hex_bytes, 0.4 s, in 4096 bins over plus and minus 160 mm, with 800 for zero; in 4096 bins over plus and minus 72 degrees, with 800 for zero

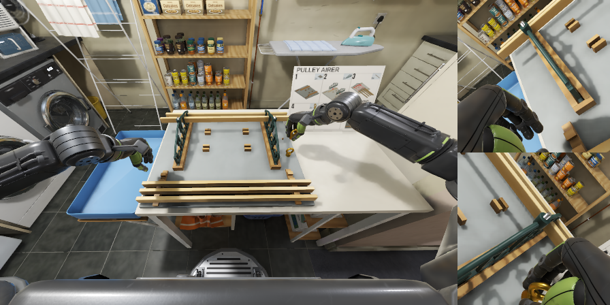R 260 437 457, 1 100 0, -40 0 91, 10, tips 15 33 124, 21 58 125, 4 59 126, -13 52 122, -27 54 109. L -275 417 300, 0 100 -3, 2 -3 -100, 19, tips 15 -30 124, 21 -64 126, 4 -64 125, -13 -64 122, -28 -66 110. Base. Head 0 50. Camera 545, 0 77 64, 100 0 0

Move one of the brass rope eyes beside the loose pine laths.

9B24D67B280A8054F7FFF8008008008008008008008008008008008008008008008058017FE800800800CDB800800800800800800800800800800800800800800800800800800800800
